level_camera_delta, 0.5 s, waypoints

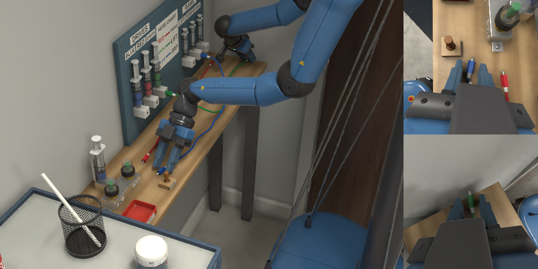R 168 957 1802, 42 78 48, 75 0 -66, 32. L -112 956 1163, -35 78 -51, -82 0 57, 32. Base. Camera 976, 0 59 81, 100 1 0

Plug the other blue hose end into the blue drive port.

R501501500500499500468 L500501500501500501468 B500500500
